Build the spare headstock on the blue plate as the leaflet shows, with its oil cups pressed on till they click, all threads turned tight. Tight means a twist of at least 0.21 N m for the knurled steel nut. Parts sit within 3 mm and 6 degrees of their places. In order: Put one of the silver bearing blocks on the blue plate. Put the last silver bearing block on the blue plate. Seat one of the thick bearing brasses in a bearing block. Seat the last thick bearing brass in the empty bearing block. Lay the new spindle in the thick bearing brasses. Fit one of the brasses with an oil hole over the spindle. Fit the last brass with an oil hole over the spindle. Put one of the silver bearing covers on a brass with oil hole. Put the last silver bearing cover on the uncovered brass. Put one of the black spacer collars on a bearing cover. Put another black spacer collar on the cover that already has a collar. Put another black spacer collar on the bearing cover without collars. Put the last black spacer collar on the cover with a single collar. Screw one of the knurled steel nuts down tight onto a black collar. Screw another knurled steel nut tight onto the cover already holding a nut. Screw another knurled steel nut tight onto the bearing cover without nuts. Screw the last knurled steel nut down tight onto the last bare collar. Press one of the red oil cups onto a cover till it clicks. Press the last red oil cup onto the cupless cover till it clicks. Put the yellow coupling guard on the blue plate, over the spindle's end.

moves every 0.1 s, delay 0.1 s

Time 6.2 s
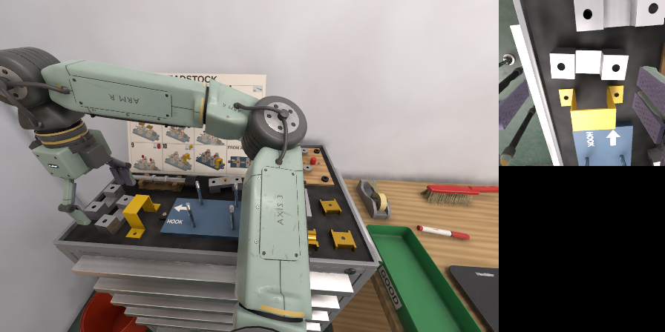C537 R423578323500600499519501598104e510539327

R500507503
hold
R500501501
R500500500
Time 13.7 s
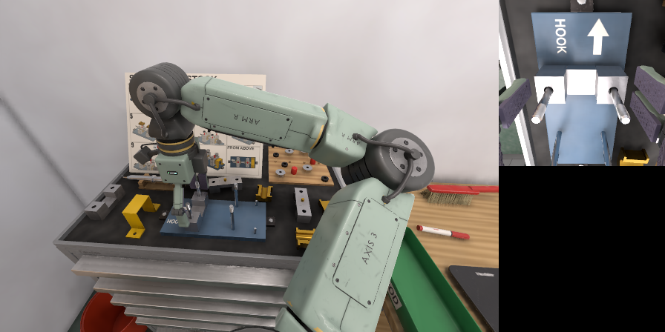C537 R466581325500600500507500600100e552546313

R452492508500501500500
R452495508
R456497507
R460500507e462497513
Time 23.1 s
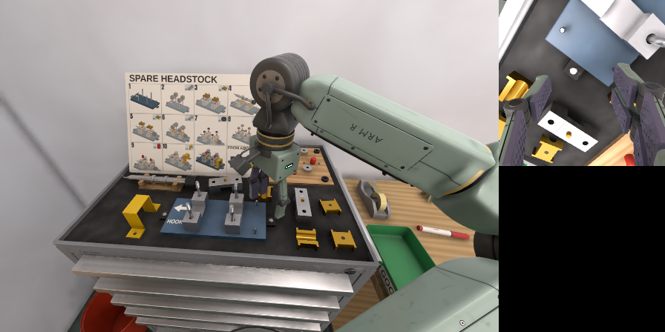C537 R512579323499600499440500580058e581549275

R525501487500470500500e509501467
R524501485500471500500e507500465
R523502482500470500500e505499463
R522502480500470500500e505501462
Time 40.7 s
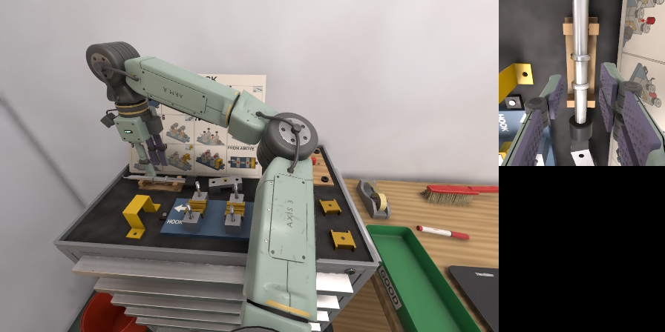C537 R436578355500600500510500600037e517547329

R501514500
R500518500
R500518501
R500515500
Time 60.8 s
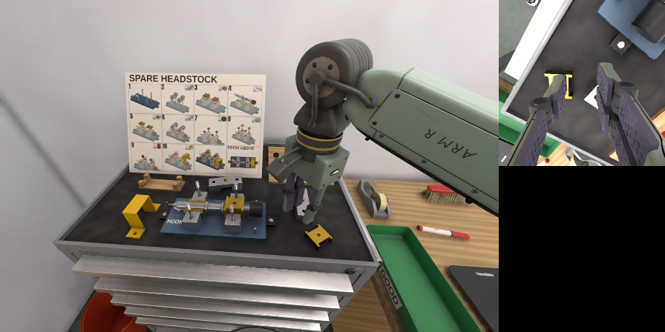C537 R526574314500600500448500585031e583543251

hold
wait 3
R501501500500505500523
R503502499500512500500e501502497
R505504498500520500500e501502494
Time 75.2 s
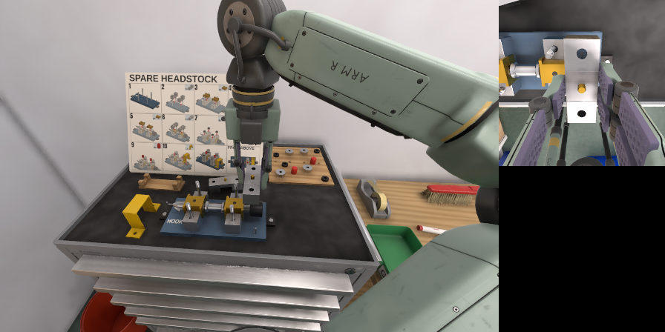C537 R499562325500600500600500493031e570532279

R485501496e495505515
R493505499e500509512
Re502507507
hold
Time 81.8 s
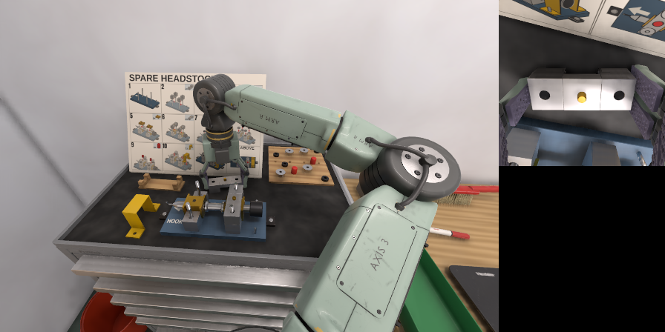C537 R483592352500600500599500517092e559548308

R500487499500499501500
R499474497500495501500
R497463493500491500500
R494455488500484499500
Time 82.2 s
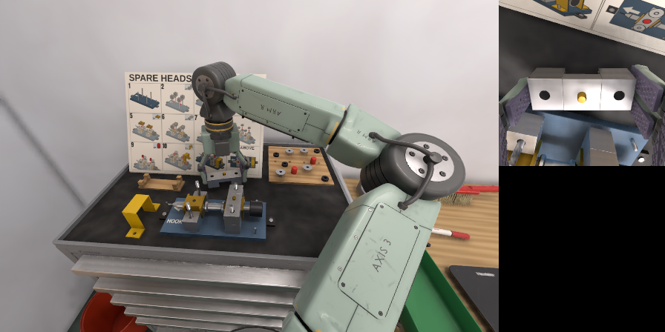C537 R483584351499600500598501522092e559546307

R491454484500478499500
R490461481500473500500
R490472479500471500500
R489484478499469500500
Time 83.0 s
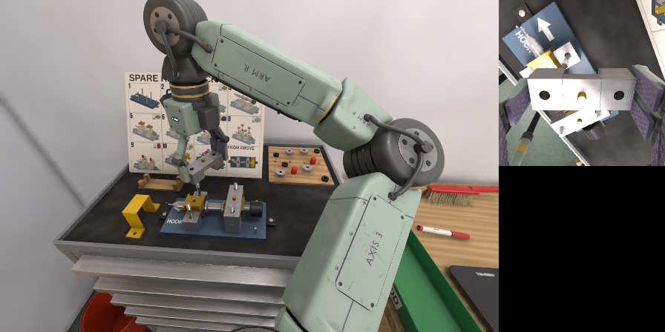C537 R474563334500600500552500585092e552541310

R489499479500471500500e493505508
R491503482499475500500e496501504
R493505486499481500500e499496498
R496506492500489500500e501497497
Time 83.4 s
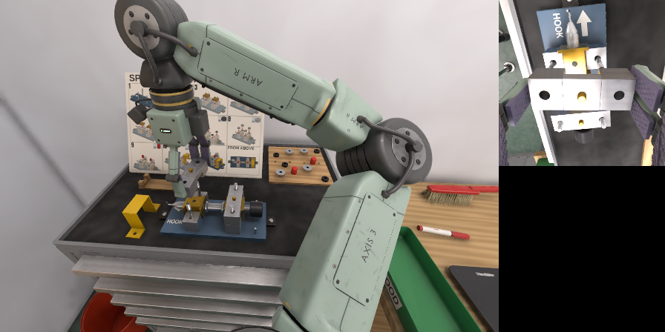C537 R470564326500600500514500599092e550542312

R498506497500495500500
hold
R500501500
hold
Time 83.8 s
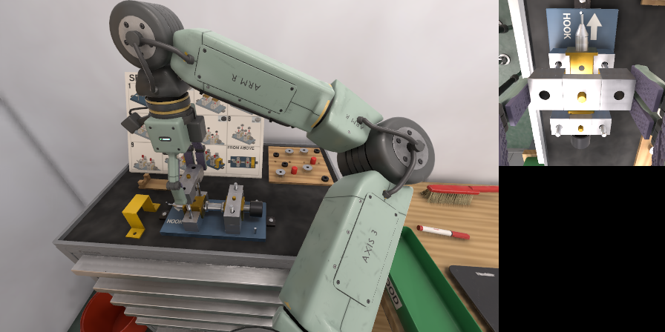C537 R469566325500600500507500600092e550541312

hold
R500504500
R499508500500499500500
R499509500
R500510500
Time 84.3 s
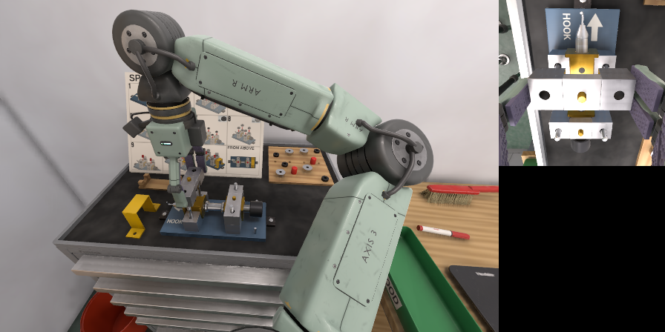C537 R469568325500600500506500600092e551542312

R500514500
R500519500
R500520500
R500518500
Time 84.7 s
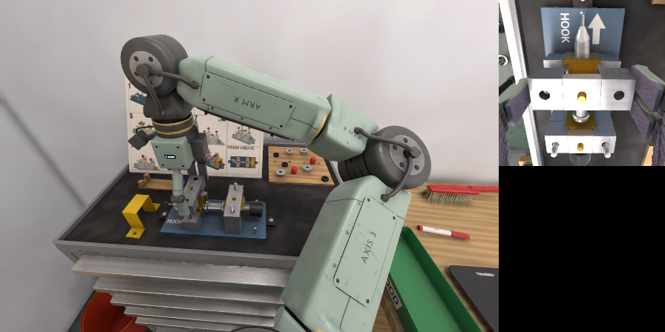C537 R469575325500600500506500600092e552545313

R500513500
R500508499
hold
R500500500
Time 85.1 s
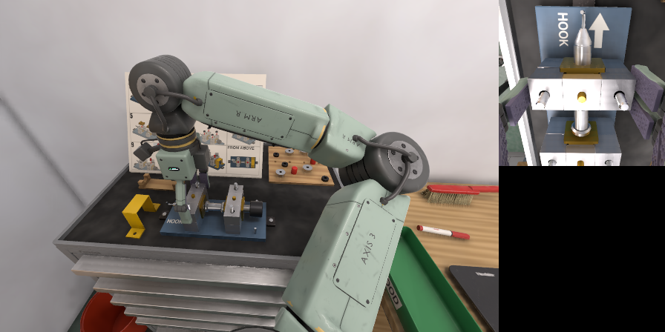C537 R469580325500600500506500600092e553548313

hold
hold
R500501500500500500510
R500501500500500500508
hold
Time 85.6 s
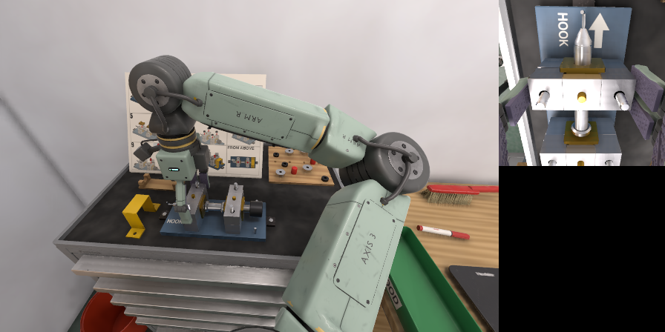C537 R469580325500600500506500600093e554548313

hold
R500496500
R500490500
R503482501
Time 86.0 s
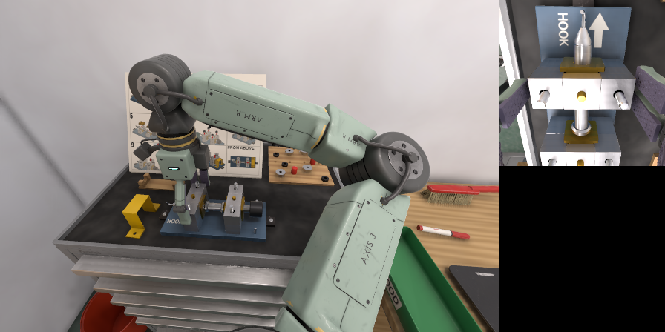C537 R469579325500600500506500600100e553548313

R507475503
R518476507500501500460
R530484512500501500460e520491478
R540492515500500500460e527494471
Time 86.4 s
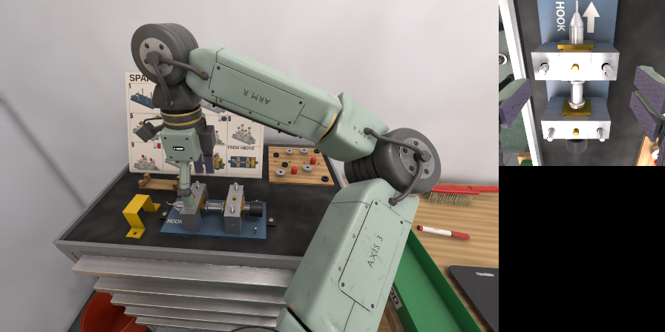C537 R474570327500600500506500600097e554545311

R543497516500500500460e527493467
R539501515500501500460e523500474
R534503513500501499460e518504481
R537506514500500499464e518501476
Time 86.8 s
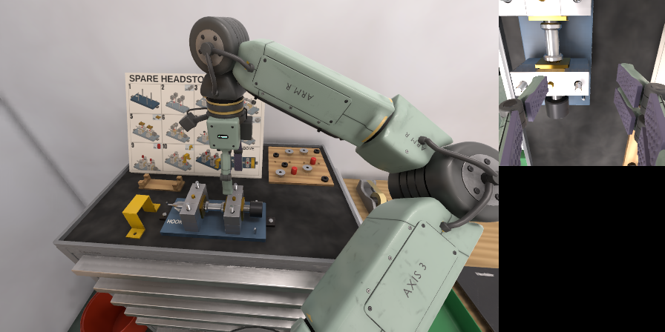C537 R491569333499600500507500600065e565544299

R544507517e519501473
R550508519500501500500e519500469
R552510520e517504473
R552510521e514508479
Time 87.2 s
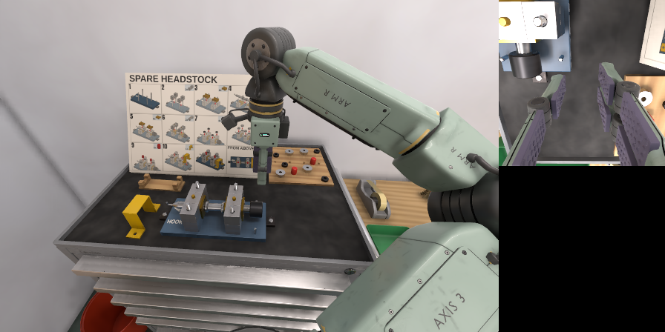C537 R511572341499600500508501600033e573545288

R551509520e511502479
R551509519501501499500e509501482
R551509519e508507489
R551510520500501499500e506508493
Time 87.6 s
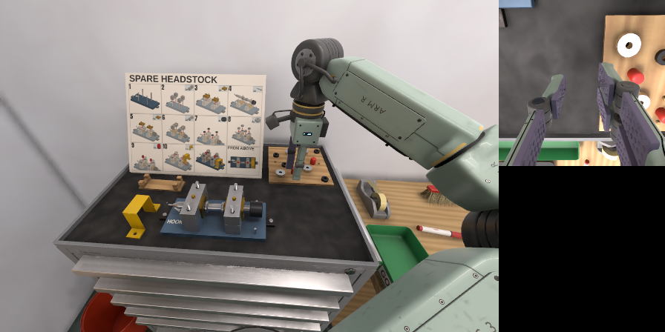C537 R533576349499600500508500600033e579547279

R550510520e502498492
R542510517e501496493
R531510512e502502497
R520511509
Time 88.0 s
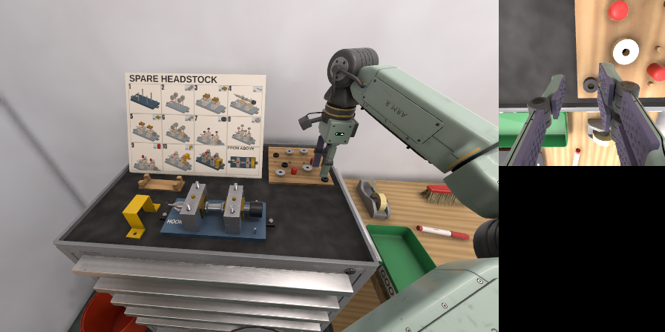C537 R552581357500600499509501600033e580548276

R509510505
R502506502
R500502500
hold
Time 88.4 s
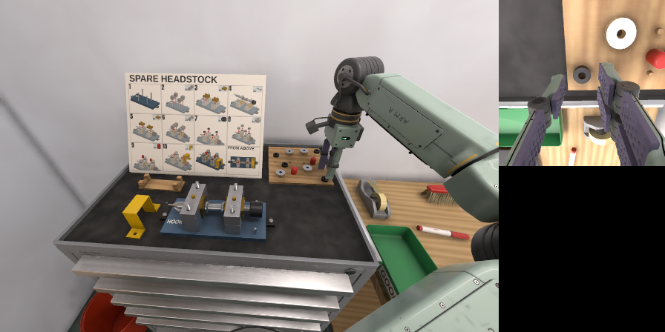C537 R556584358500600500509500600033e581550276

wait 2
R500504500
R500509500
R500512500
R500513500
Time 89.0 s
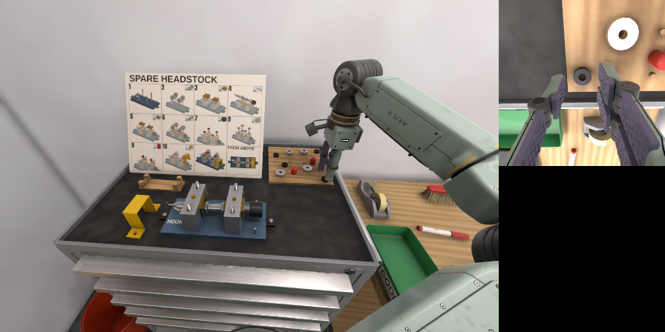C537 R556586358500600500509500600033e581551276

R500510500
R500506500
R500503500
hold
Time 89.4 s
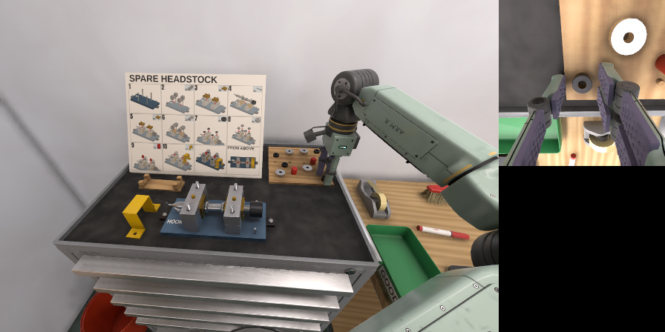C537 R556590358500600500509500600033e582553275

hold
R500500500500501500476
hold
hold
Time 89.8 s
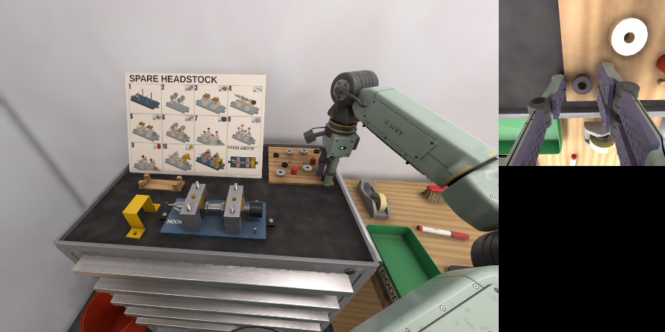C537 R556590358500600500510500600031e582553275

hold
hold
hold
hold
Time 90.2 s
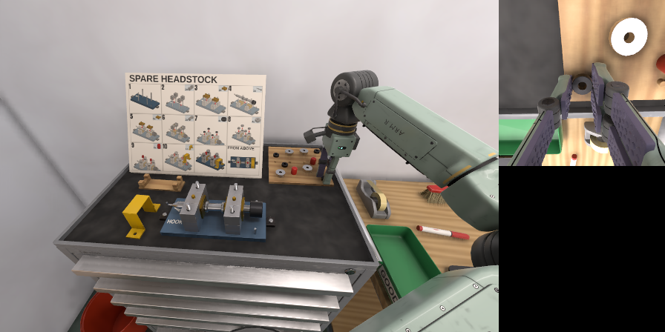C537 R556590358500600500510500599019e582553275

hold
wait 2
R497494499
R492489496
R480484490
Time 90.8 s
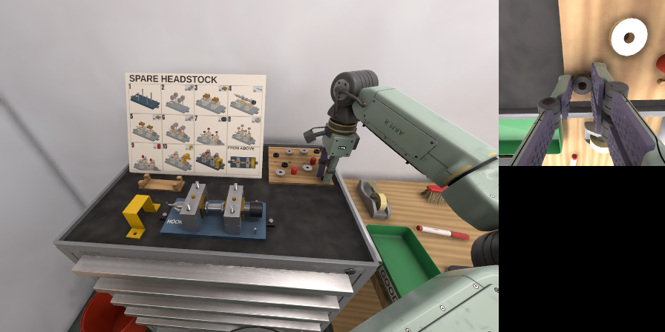C537 R556590358500600500510500599019e582552275

R468483485500499500500
R459482480
R453482478
R452483477
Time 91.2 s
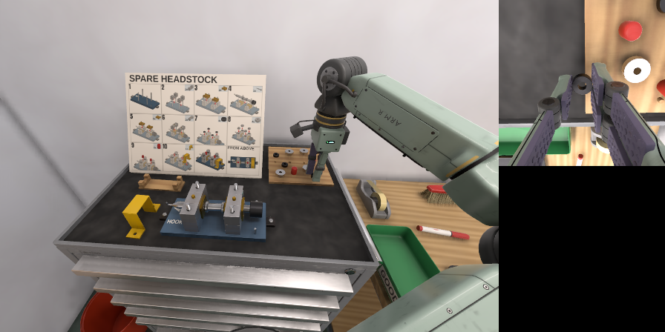C537 R543582352501600500509500600019e581547274

R452483477
R451482477500499501500
R451482478
R452483478
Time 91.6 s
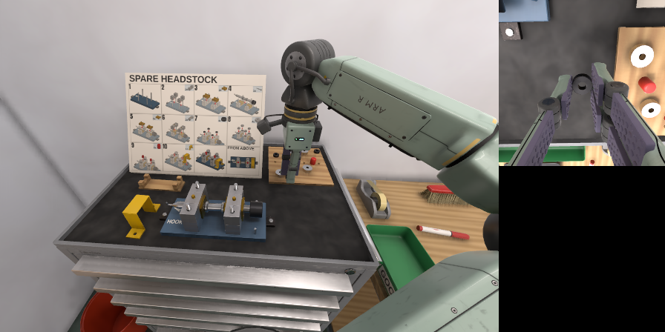C537 R523575342501600501509499600019e577540275

R452483477e487491517
R451484476499499501500e485491520
R451487477e483493523
R450489477e481493526
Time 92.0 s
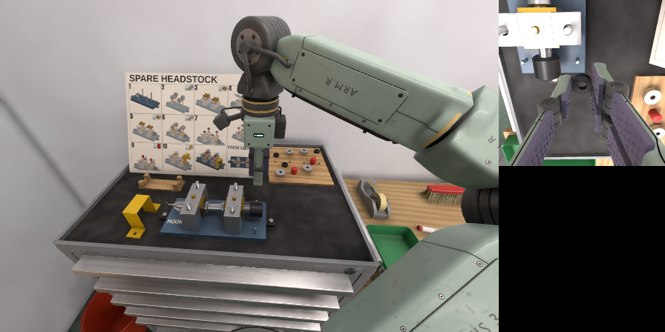C537 R503568333501600501508499600019e571535281

R450492477e479496530
R450494477e475497533
R452496477e473501536
R462500482500499501500e477501528
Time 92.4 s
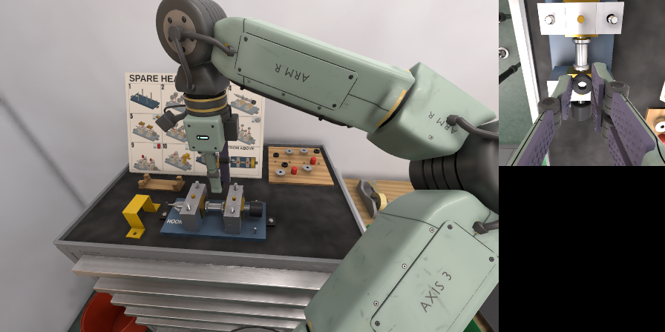C537 R481564323501600500508500600019e561532293

R474504487e483503521
R486506493e490508516
R493506498e495510513
R498504500e499507507
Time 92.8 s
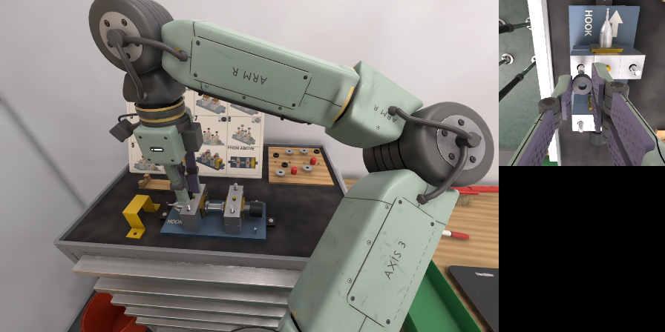C537 R470565317500600500507500600019e553533303

hold
hold
hold
R500504500
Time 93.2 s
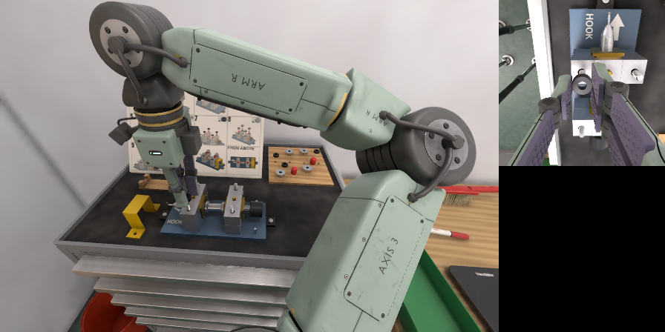C537 R469566316500600500507500600019e553535305

R500508500
R500510500
R499509500
R500509500
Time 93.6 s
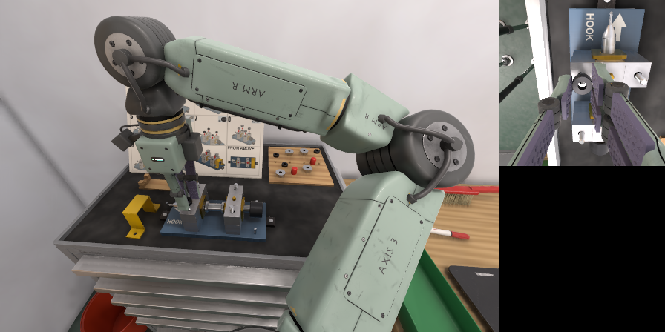C537 R469569316500600500507500600019e554536305

R500509500
R500508500
R500506500
hold
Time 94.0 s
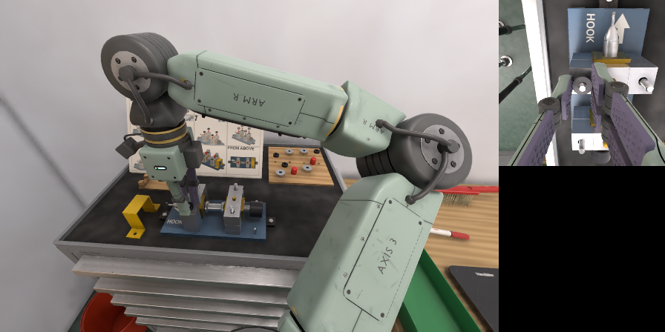C537 R468573316500600500507500600019e554538306

hold
hold
R500500500500500500510
R500500500500500500509
hold
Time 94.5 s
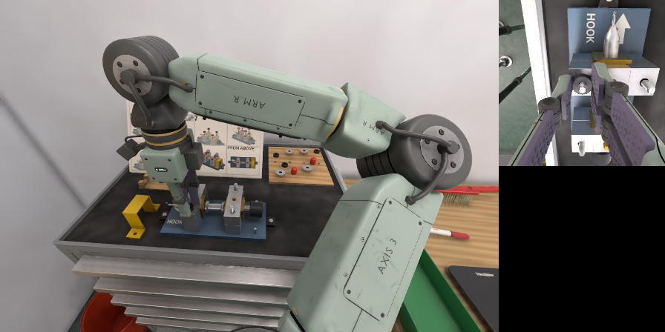C537 R468573316500600500507500600020e555538306

hold
R500497500
R500490500
R501485501500500500505
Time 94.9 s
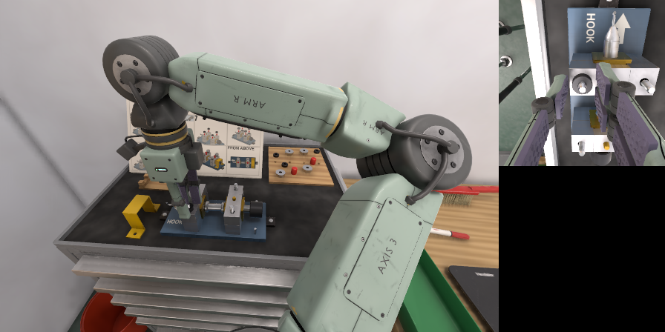C537 R469573316500600500507500600028e555538306

R503484503
R510487509
R519493516500499500500
R528498524
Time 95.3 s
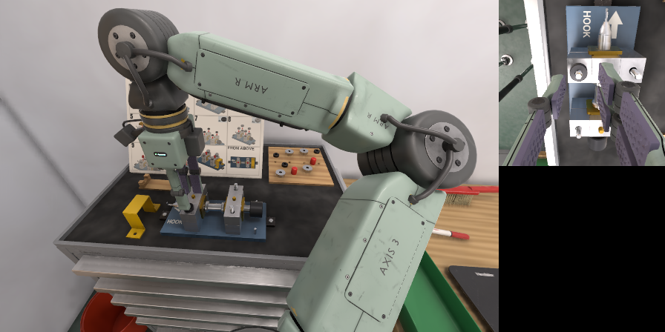C537 R470567318500600500507500600033e555536305

R536500531500498500500
R541501536e519511487
R543501538500498499500e518504482
R543502537500498499500e515498480
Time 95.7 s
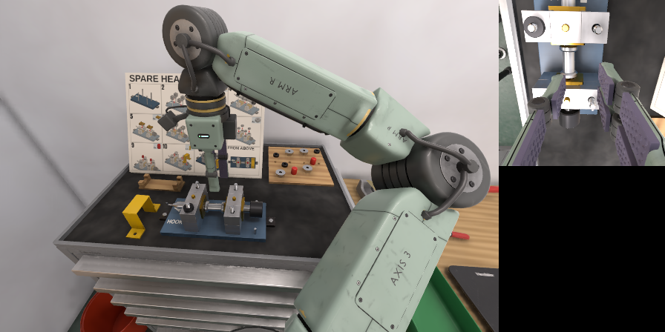C537 R485566330499600500504500600033e562543302

R544504537500498499500e513498482
R543506536501498499500e511505490
R543508537501498499500e509504491
R542510537501498500500e506499491
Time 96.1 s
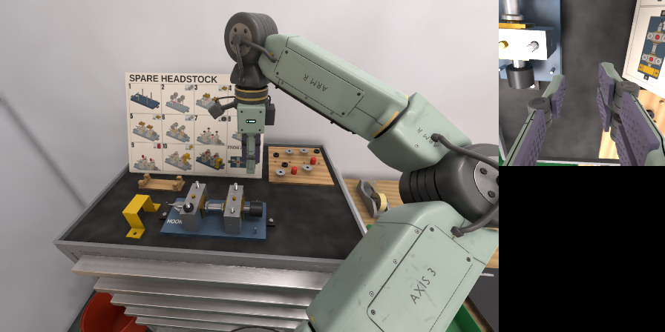C537 R503568346500600499501501600033e568544295

R542509536501498500500e504502496
R542509536501498499500
R542510537501498499500
R542510537501498499500
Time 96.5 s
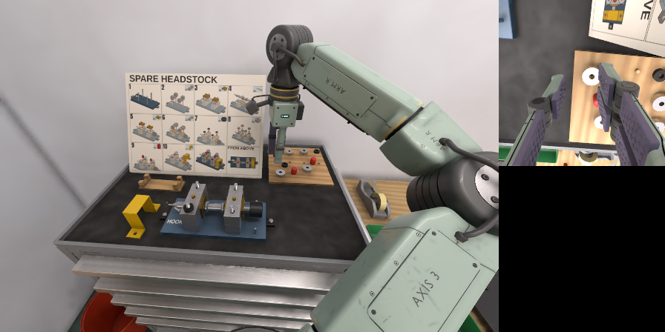C537 R521572362499600499498501600033e570545294

R541509537501498499500
R541509537501498499500
R542510537501498499500
R541509536
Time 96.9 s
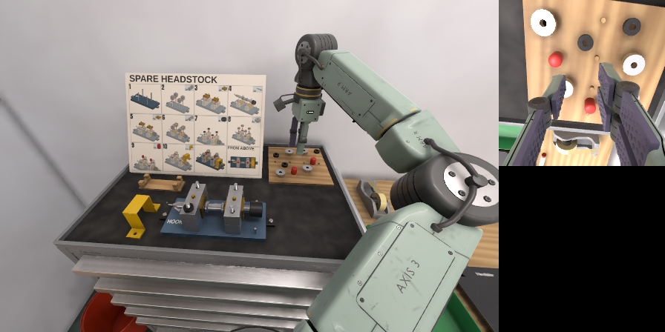C537 R539576378499600499496501600033e568549299

R541509536501498499500
R534510531
R526512524502499499500
R516511516502499499500
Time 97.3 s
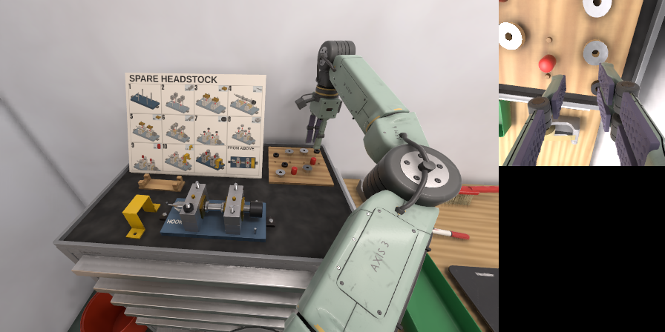C537 R556580392499600498493501600033e561551308

R508509509
R502506504
hold
hold
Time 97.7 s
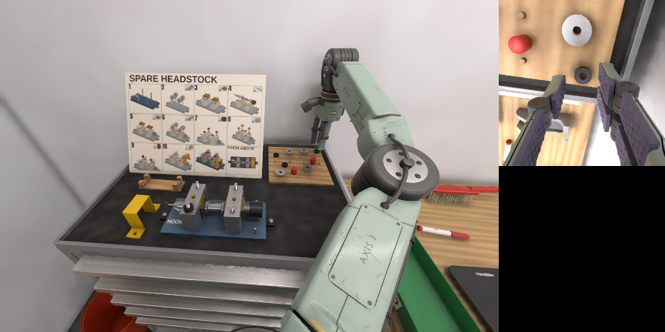C537 R561584396499600500492500600033e559553311

hold
hold
R500503500
R501508500
R501512500
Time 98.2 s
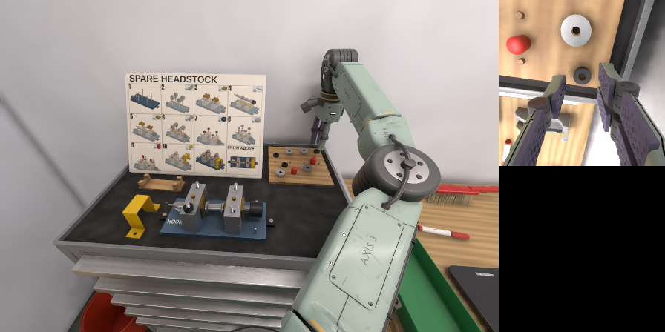C537 R561585396500600500492500600033e559553311

R500513500
R500510500
R500506500
hold
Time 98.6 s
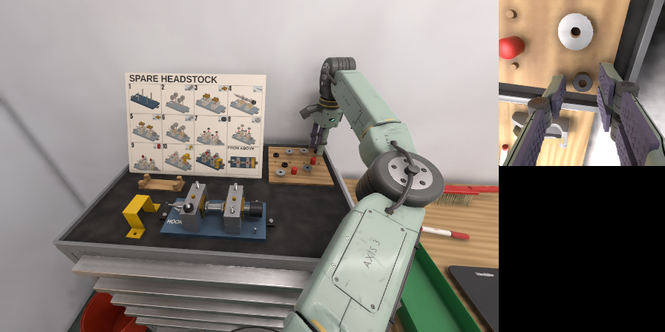C537 R561589396500600500492500600033e561556310

R500501500
R500500500500500500477
hold
hold
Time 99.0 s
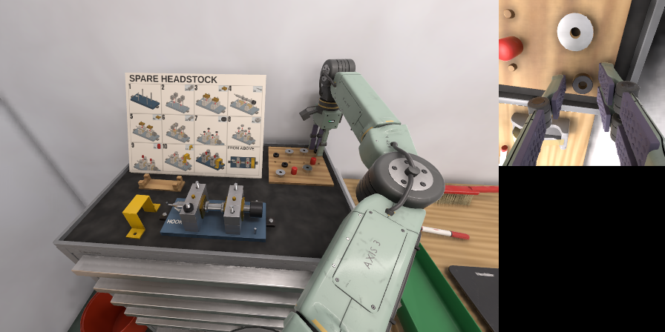C537 R561590396500600500492500600032e561556310

hold
hold
hold
hold
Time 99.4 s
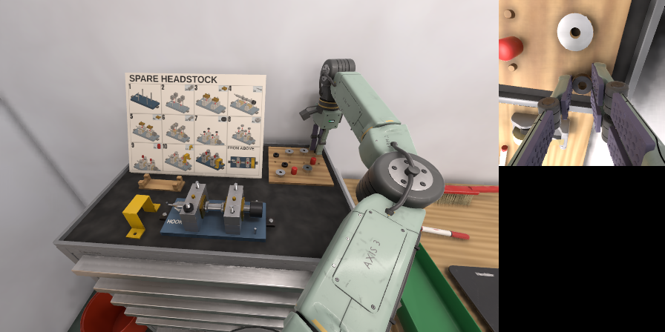C537 R561590396500600500492500600019e561556310

hold
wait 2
R500494500
R498488499
R490484494
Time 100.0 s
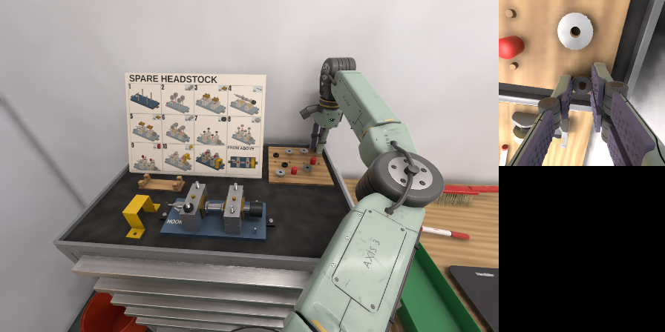C537 R561588396500600500492500600019e561556310

R482483488500501500500
R473482481
R465481475499502500500
R460482472499502500500
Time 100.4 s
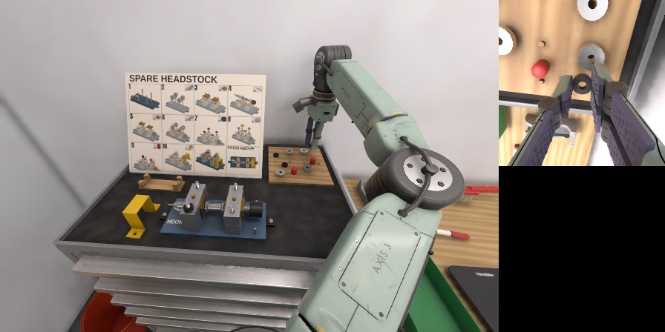C537 R552581390500600501493499600019e563552307

R459482471499502501500
R459482471
R458481471499502501500
R458482471499502501500
